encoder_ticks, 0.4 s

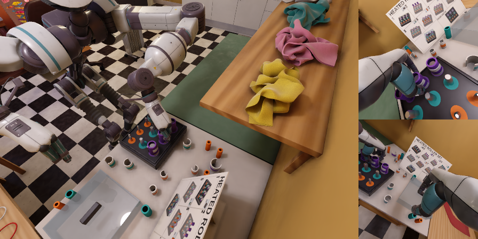R joints 73 125 -35 137 94 -42 34, 489 -456 243, 1 -1 -100, 100 0 1, 29, tips 21 24 153, 22 91 155, 9 55 92. L joints 130 19 -98 114 54 -76 83, 666 -159 88, 1 1 -100, -95 32 -1, 27, tips 21 -25 153, 22 -90 155, 8 -55 79. Torso joints 291. Base. Camera 960 -480 722, -33 53 -78, 87 50 -3
2878,3474,1650,3611,3115,1569,2436,29,21,24,153,22,91,155,9,55,92,3530,2264,931,3345,2658,1182,2994,27,21,-25,153,22,-90,155,8,-55,79,291,0,0,2048

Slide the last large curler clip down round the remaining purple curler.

2880,3475,1651,3610,3120,1568,2432,29,22,24,153,22,92,154,9,55,93,3571,2255,950,3320,2710,1163,2957,35,21,-19,153,21,-96,155,8,-55,87,289,0,0,2048
